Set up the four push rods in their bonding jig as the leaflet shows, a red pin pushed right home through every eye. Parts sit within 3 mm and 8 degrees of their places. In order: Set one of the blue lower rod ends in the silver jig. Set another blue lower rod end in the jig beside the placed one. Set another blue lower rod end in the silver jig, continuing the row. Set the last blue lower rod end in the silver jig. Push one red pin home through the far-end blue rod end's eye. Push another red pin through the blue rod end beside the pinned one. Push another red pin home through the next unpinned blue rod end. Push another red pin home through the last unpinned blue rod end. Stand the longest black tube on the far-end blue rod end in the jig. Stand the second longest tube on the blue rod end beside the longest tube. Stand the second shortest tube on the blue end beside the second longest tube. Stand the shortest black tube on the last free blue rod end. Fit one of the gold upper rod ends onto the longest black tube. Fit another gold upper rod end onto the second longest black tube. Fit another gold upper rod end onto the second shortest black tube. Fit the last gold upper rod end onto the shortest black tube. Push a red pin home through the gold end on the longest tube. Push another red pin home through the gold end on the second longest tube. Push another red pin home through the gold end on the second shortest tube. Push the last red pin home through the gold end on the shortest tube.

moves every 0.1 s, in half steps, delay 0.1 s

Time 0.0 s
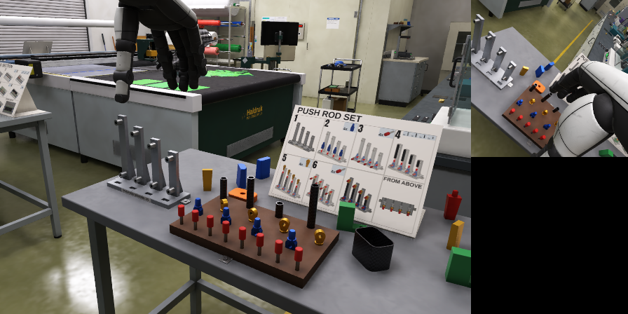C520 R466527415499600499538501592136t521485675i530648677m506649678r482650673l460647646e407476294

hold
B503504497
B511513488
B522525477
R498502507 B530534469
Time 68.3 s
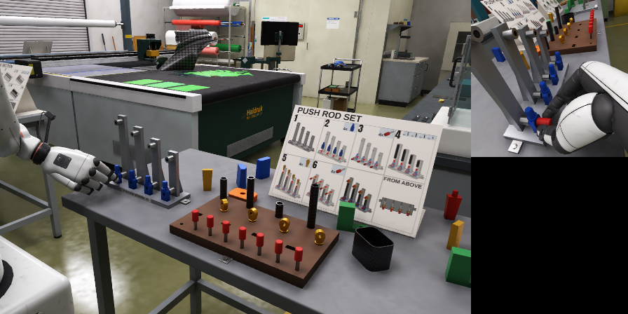C520 R406613508542565564584499446002t522549676i523581678m509565589r485561579l469559573e378500418

R497496494
hold
hold
hold
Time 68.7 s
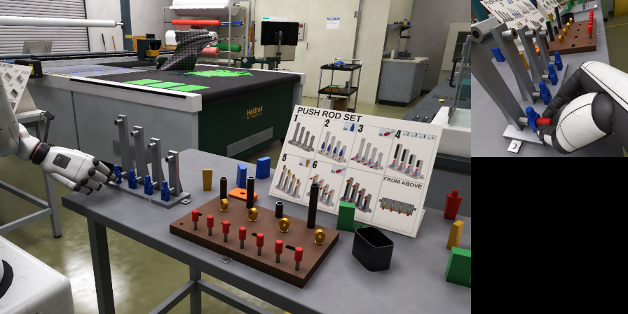C520 R406613508542565564584499446002t522549676i523581678m509565589r485561579l469559573e377500418

Rt501510497i502489496
Rt501504499i501496499
Rt500499500i500501500
Rt500499500
Rt500498500i499502500
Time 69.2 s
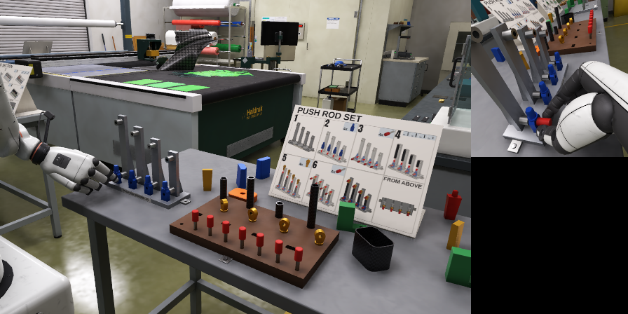C520 R406613508542565564584499446004t522548676i523582679m509565589r485561579l469559573e377500418

Rt500498500i499502500
Rt500495500i499506500m500499502r500499501l500499501
R497492489t500490500i499511499m500497505r500498506l501497504
R485476472t500487500i499514499m500496508r500498505l500498504
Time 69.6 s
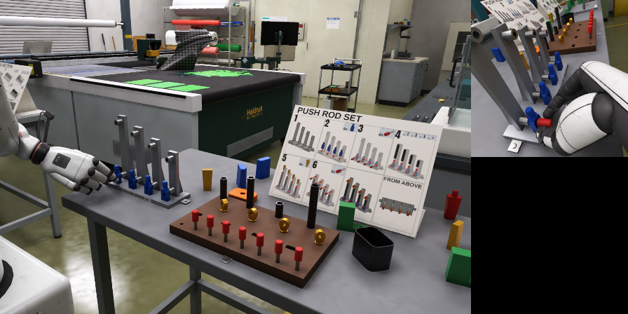C520 R406613508542565564584499446008t521545676i522585679m510564590r486560580l469559573e377500418

R481462456497500500500t500492500m499501507r500498509l501498507
R489456451494498500500i500505500m499500506
R511462449484496499500r500499506l501500504
R536470451469492498500m500500503l501500502
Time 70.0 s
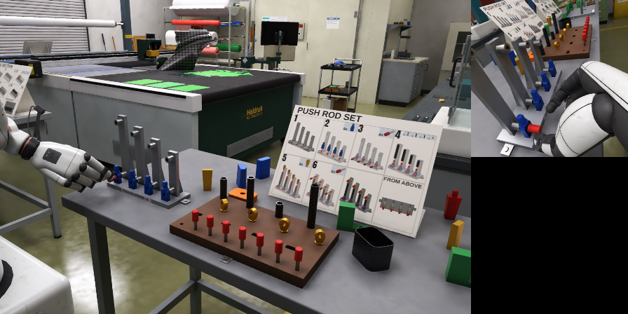C520 R403606500541566563585498447026t521534676i521599678m509562599r486557589l469556580e377492412

R560476455459488496500m500500503r500500503l500500503
R574478458455488498500m500500503l500500502
R580480458453488499500m500500503l501500502
R580482458453490502500m500501503
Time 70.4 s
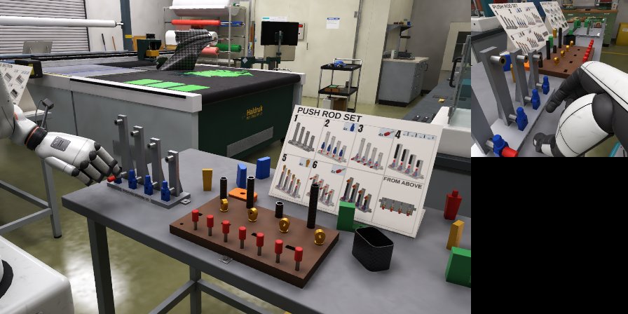C520 R414602490538580546589483457025t521534676i522599678m509561602r486557593l469556584e384481406

R581482456453490502500
R584482454453490502500
R584482454455488503500
R586482455456488505500
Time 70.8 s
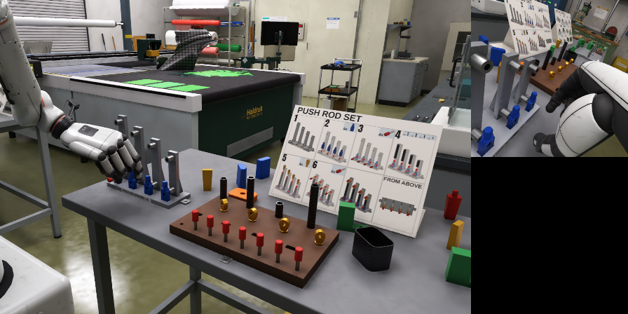C520 R431599479532593519593473473026t521534676i522599678m509562605r486557594l470556585e395474402

R584484454456488508500
R584486451456490508500
R581488451456488508500
R581490451456488511500
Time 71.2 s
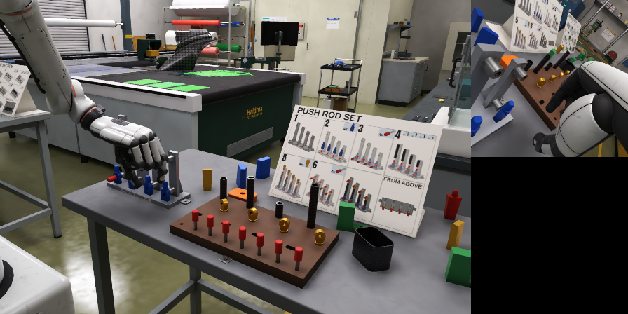C520 R449596468526596489596473492026t521534676i522599678m509562605r486557594l470556585e405470398

R580492449458488512500
R576492448458486512500
R574494447459486513500
R573496448461488515500
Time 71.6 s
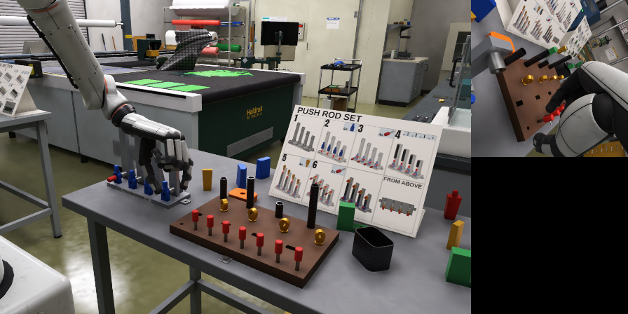C520 R465594456519590460598483509026t521534676i522599678m509562605r486557594l470556585e413469397

R566496452463488515500
R550496462472490512500
R534498474482492507500
R513498487
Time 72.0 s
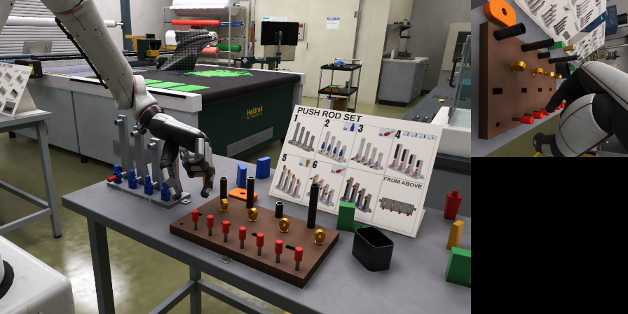C520 R479593445513578439598499520026t521534676i522599678m509562605r486557594l470556585e421471398

hold
R499498499
hold
hold
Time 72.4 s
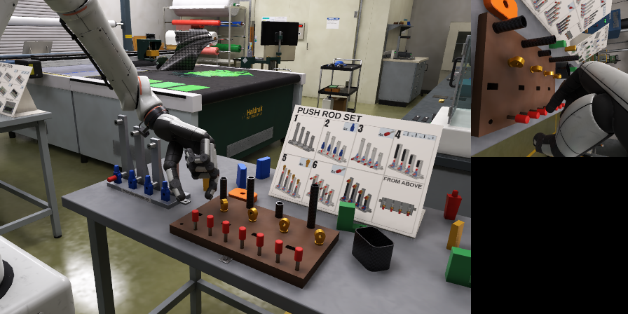C520 R481593443514576437598501522026t521534676i522599678m509562605r486557594l470556585e422471398

R500518497t500502500
R500538497t500505500i500497500
R500544497
R501540499t500504500i500496500
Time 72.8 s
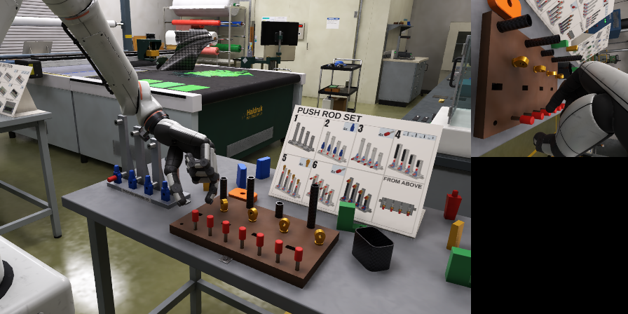C520 R481597443514576437598501522023t521536676i522599678m509562605r486557594l470556585e422473400

R500534497t500503500i500496500
R500526497t500503500
R500514497t500503500i500496500
Rt500504500i500496500
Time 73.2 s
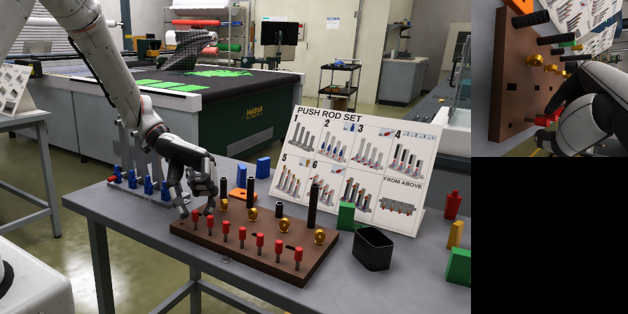C520 R481605443514576436598501522017t522541676i522595678m509562605r486557594l470556585e423476404

hold
Rt500503500i500496500
Rt500503500i500496500
Rt500503500i500496500
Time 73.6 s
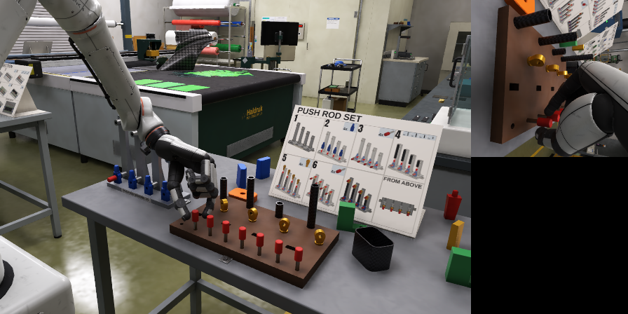C520 R481605443514576437598500522011t522545676i522591678m509562605r486557594l470556585e423477404

Rt500504500i500495500
Rt499504500i500496500
Rt499504500i500495500
Rt499504500i500495500
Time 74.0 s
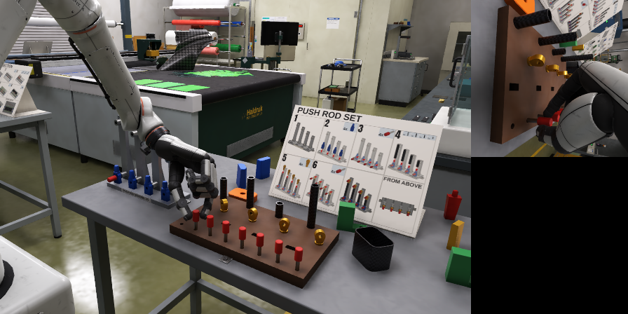C520 R481605443514576437598500522003t522549677i522585678m509562605r486557594l470556585e423477404

Rt500502499i500497499
Rt501508497i501492497m500500496r500500497l500500497
Rt502513495i502488495r500500496l500500496
R500496497m500500495r500500496l501500496
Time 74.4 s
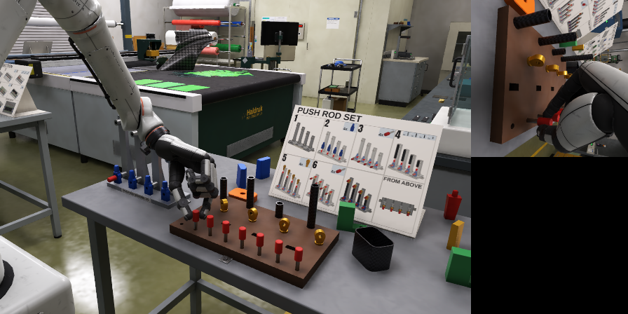C520 R481605443514576437598500522002t521550676i522583678m509562604r486557593l470556584e423477404

R500484497t501513496i502488496m500500495r500500496l501501496
R500468497r500500496
R499460499m500500496r500501496l500501497
R499458499m500500496r500501496l500501497
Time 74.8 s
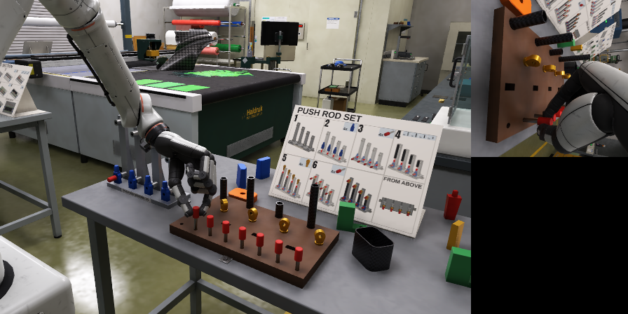C520 R481602443514576437598500522000t521551676i523582678m509563598r486557587l470557578e423475402

R500454497
R501454496m500500496r500501496l500501497
R500470497
Rm500500496r500501497l500501497
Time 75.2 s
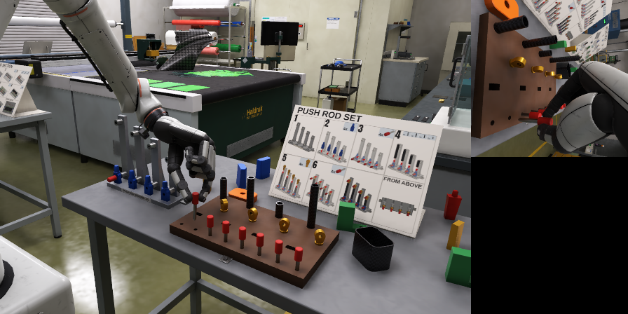C520 R481593443514577437597500522001t521551676i523582678m509563594r486558583l470558575e421471397

hold
Rm500501497r499502498
hold
hold
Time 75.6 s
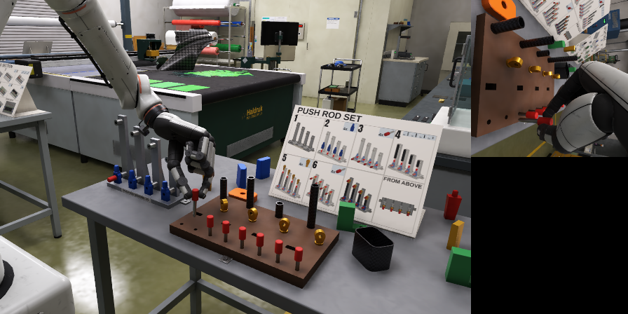C520 R481592443514576437598500522001t521551676i523582678m509564589r486560580l469559572e421470397

R490486502511504497500
R476474507524508490500
R459468513534512485500
R448474519539514485500
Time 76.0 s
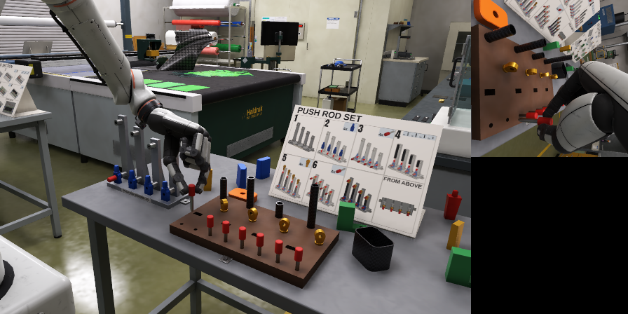C520 R477589445516583446598493518001t521551676i523582678m509564589r486560579l469559572e419468394

R438488524544516487500
R428502528544516487500
R421514529542516488500
R414522531544516489500
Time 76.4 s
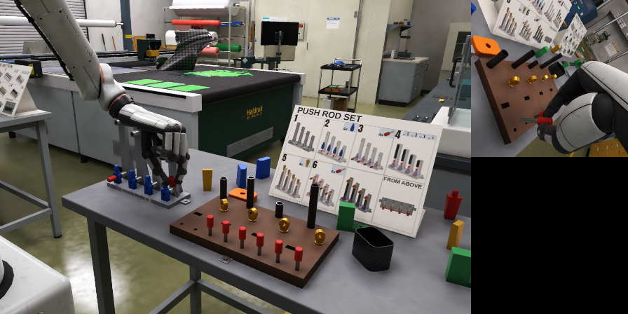C520 R463588453521594474598479502001t521551676i523582678m509564589r486560579l469559572e412464387

R413526532545514491500
R411526534544514492500
R411526534545514494500
R410528532547514495500t503512496r500501500
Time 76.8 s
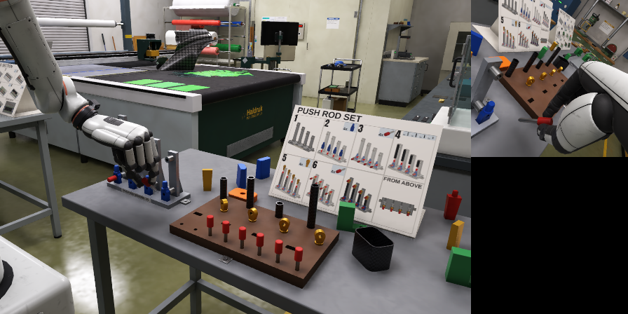C520 R444593462528596504595473483001t521551676i523582678m509564589r486560579l469559572e404465389

R410530532547512495500
R411530534545512497500
R413532535547512498500
R420534537547512501500
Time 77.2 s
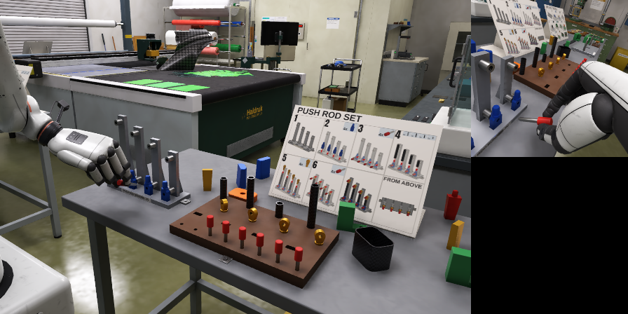C520 R425599471534588534591478464001t522551676i523582678m509564589r486561580l469559572e393470395

R440542539545514502500
R460548542541518501500
R477548541537518502500
R489542537531514502500
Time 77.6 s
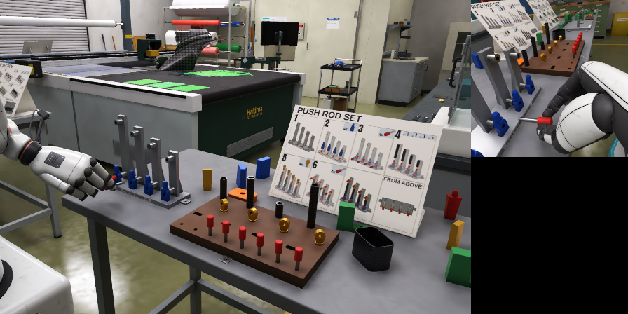C520 R413608481541572555585491448001t522551676i523582678m509564589r486561580l469559572e382481405

R502528530520510503500t501512497
R509512525509504503500
R509502514
hold
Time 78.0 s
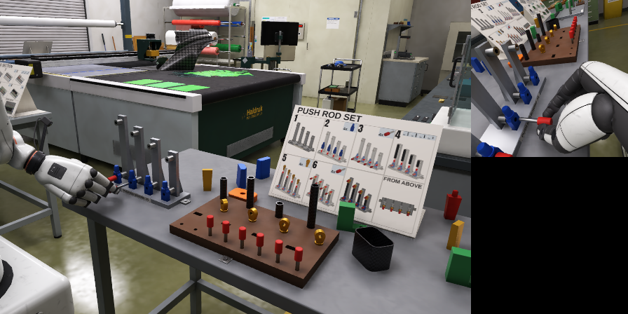C520 R414613488545565561581499442001t522551676i523583678m509564589r486561580l469559572e379490412

R501498499500498500500
hold
hold
R503498497500496500500
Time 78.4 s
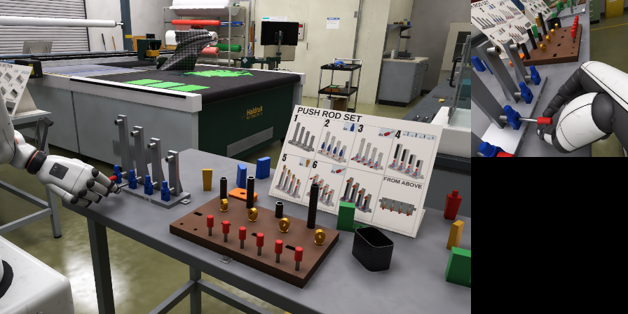C520 R414613489544565562582499442001t522551676i523583678m509564589r486561580l469559572e380490412

R504498499500494500500
R507498504
R509498511
R512498514
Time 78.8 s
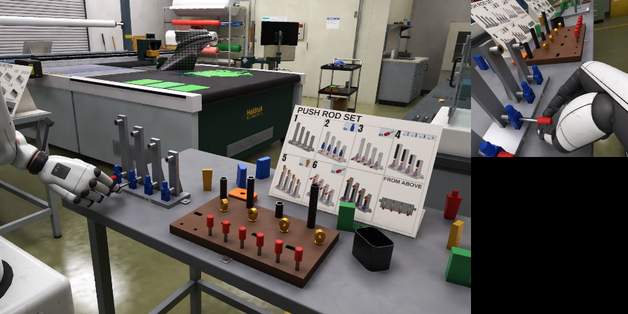C520 R415613490542565563583499444001t522551676i523583678m509564589r486561580l469559572e380489412

R512498514
R513498515
R514496520
R516496524
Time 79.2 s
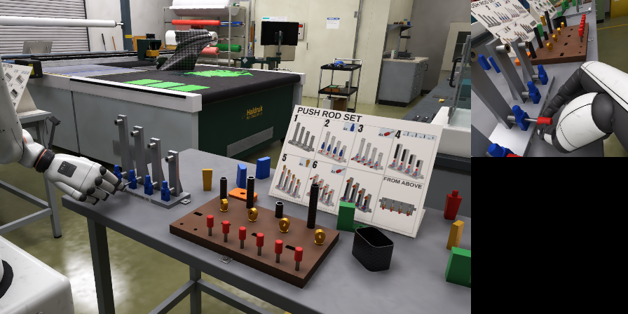C520 R417613493543565563583499444001t522551676i523583678m509564589r486561580l469559572e382490413

R517496525
R514498520
R510498513
R506498506
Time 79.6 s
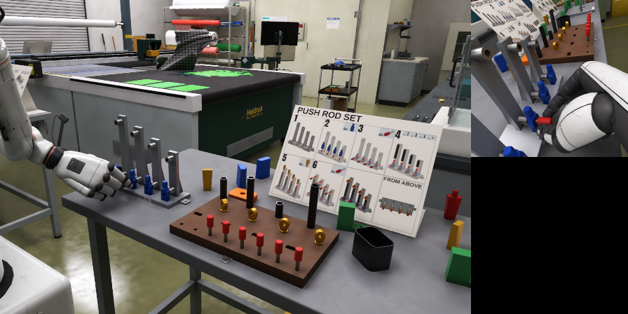C520 R420613499543566562583499444001t522551676i523583678m509564589r486561580l469559572e384492415

hold
hold
hold
R500498497501500499500t500506498i501494498
Rt500501500i500499500
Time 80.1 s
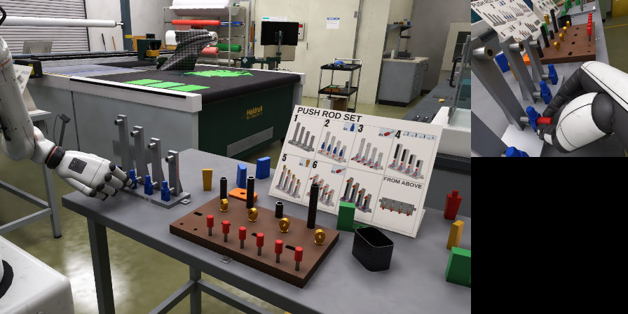C520 R421613499542565563583499444001t522551676i523583678m509564589r486561580l469559572e384492416

Rt500499500i500501500
Rt500498500i500501500
Ri500502500
Rt500498500i499503500
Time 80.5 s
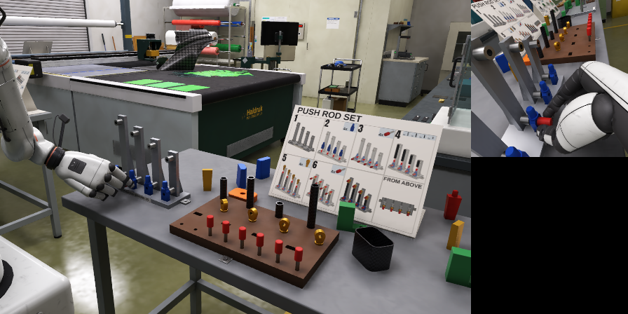C520 R421613499543565563583499444004t522549676i523584678m509564589r486561580l469559572e384493416

Rt500491500i499509500m500498506r500500504l501498505
R497492492t500486500i499513500m500499506r500499506l500498505
R487478476m499499511r500495507l501498508
R480464461m499500506r500498507
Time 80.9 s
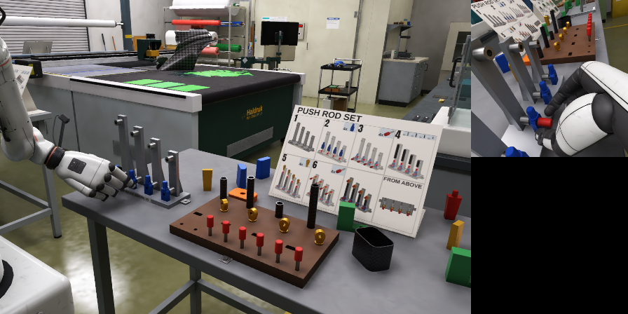C520 R420613499543565563583499444017t521540676i522593678m509562594r486560584l469557576e384492415

R487458451496498501500m500501505r500499507l501499506
R505460449486496500500m500500503
R530466451470492499500m500500503r500500503
R555472455459488499500m500500503l500500501
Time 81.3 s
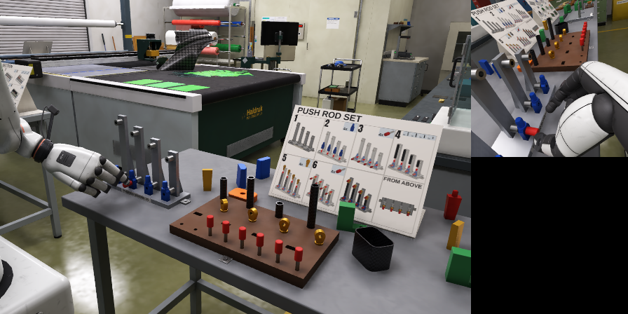C520 R418605489541568561584497446026t521534676i522599678m509562601r486557592l470556583e384483408

R572476458456488499500m500500503
R577476458455488501500m500500503
R577478458453488502500
R581476456453488502500
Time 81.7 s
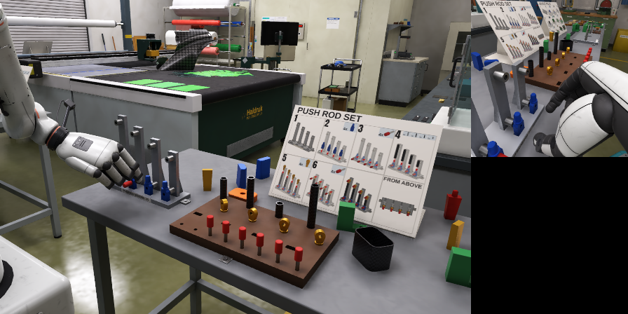C520 R431600479536584541589482458025t521534676i522599678m509562605r486557593l470556584e394474401

R581478456455490503500
R580480455456490505500
R579484454456488505500
R577488452455486506500
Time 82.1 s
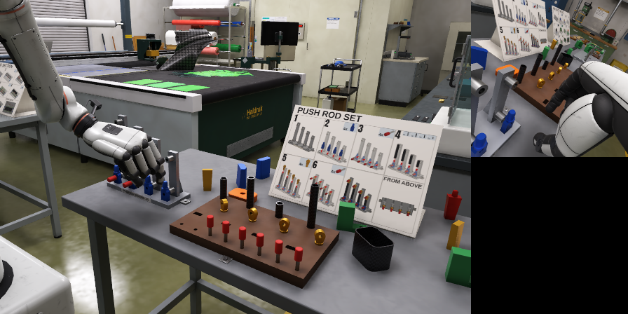C520 R448596469530595513593474475025t521534676i522599678m509562605r486557593l470556584e404468395

R577490452456486508500
R576492454458486509500
R573494454458486509500
R569494452458486509500
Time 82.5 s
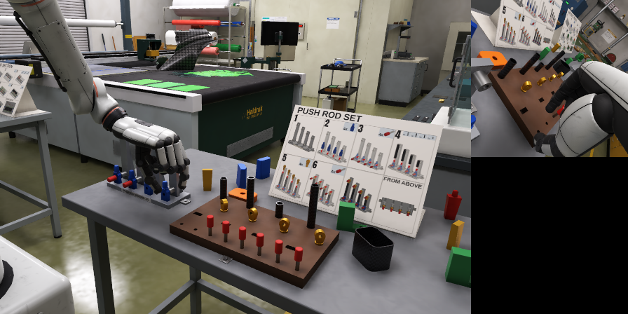C520 R464594457523596483597476495025t521534676i522599678m509562605r486557593l470556584e412466392

R570496451458486512500
R570496454459486513500
R567498454459486513500
R562498457462486513500
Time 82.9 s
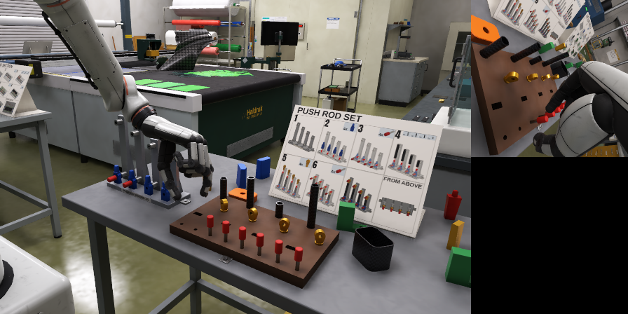C520 R479593446517588456598487511025t521534676i522599678m509562605r486557593l470556584e419467393

R549500464470490513500
R532498475480492509500
R515498487
R504498496499498499500
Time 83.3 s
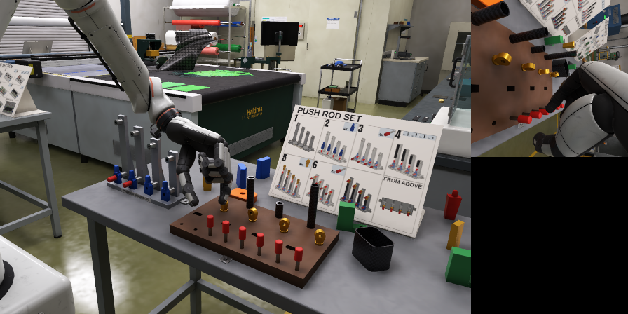C520 R490593438513577437598501521025t521534676i522599678m509562605r486557593l470556584e425470395

R500498497
hold
R500504497t500503500i500496500
R500524497t500504500i500495500
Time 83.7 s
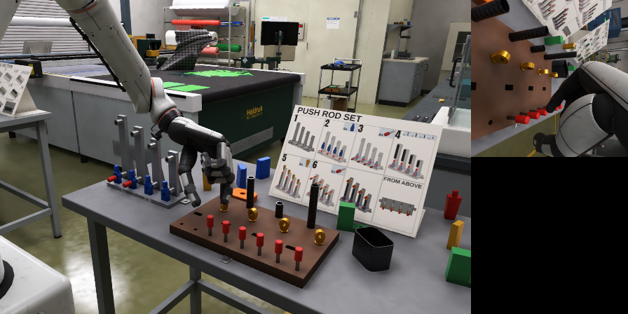C520 R490593437514576437598501522025t521534676i522599678m509562605r486557593l470556584e425470394

R500540497i500495500
R500542497t500503501i500495500
R500536500t500503500i500495500
R500530497t500504500i500495500
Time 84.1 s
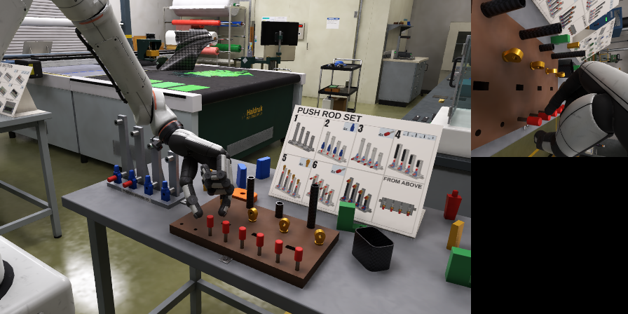C520 R491601437513576437598501522018t522538677i522593678m509562605r486557593l470556584e427473398

R500524497t500505500i500494500
R500512497i500494500
Rt499504500i500494500
Rt500505500i501494500
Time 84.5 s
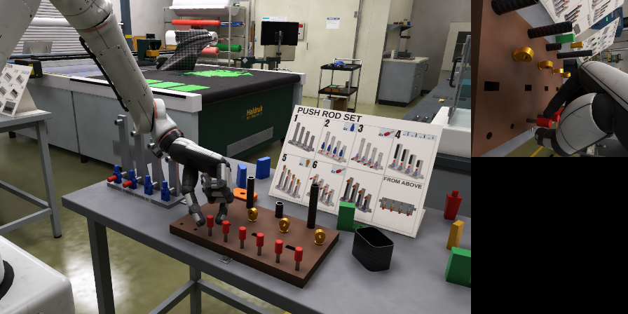C520 R491605437514576437598501522009t522544677i522586678m509562605r486557593l470556584e428475401

Rt500505500i501494500
Rt500505500i501494500
Rt500503499i500496499
Rt501508497i501491496m500500497r500500497l501500498
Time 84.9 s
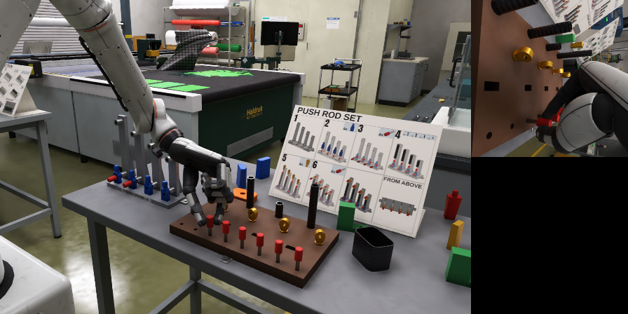C520 R491605437514576437598501522003t521547677i523581679m509562605r486557593l470556584e428475401

Rt501513496i502487495m500499495r500500496l501501496
Rt501514496i502487495r500500496
Rt501514496i502487496m500500495r500500496l501501496
Rm500500495r500500496l501501497
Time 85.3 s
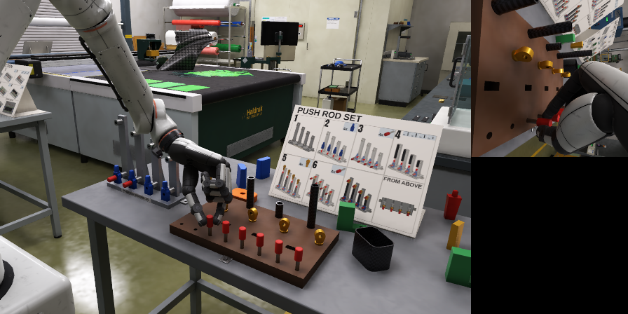C520 R491605437514576437598501522001t521548676i523580678m509561601r486557589l470557581e428475401

Rm500500496r500501496l500501497
Ri502486495m500500496r500501496l500500497
R500494497m500500496r500501496l500501497
R500480497
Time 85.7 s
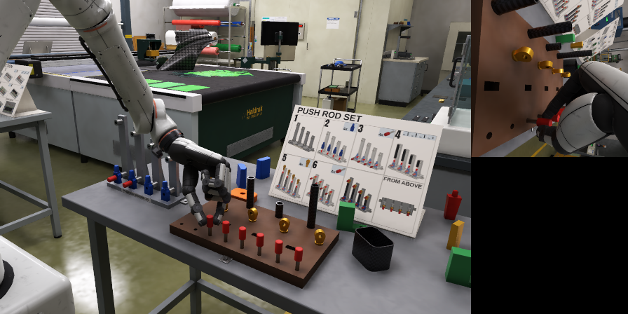C520 R491605437514576437598501522001t521548676i523580678m509562596r486558585l470558577e428475401

R499466499m500500496r499501497l500501497
R499460499
R500458497m500501497r499502498l500501498
R501452499
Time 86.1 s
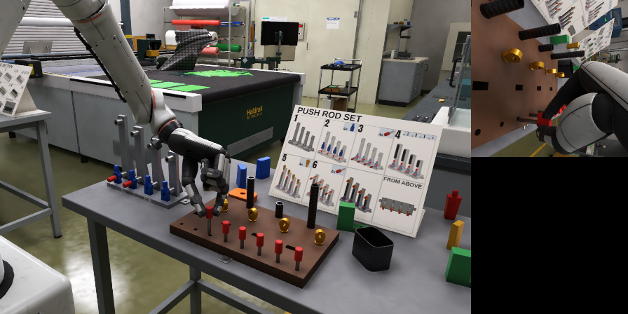C520 R490598437514577437598500522002t521548676i523580678m509562591r486559580l469559573e426472398

R501456499
R501474499
R500492497
hold
